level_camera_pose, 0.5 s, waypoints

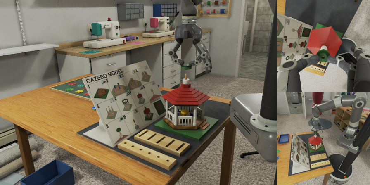R 201 233 1016, -2 100 1, 94 2 -35, 20, tips 0 -24 158, 30 94 176, 0 19 160, -30 95 176. Base. Camera 527, -1 33 94, 100 4 0
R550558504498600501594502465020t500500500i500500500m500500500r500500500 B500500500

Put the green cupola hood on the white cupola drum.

R550561503499600501594501465005t500505498m500492496
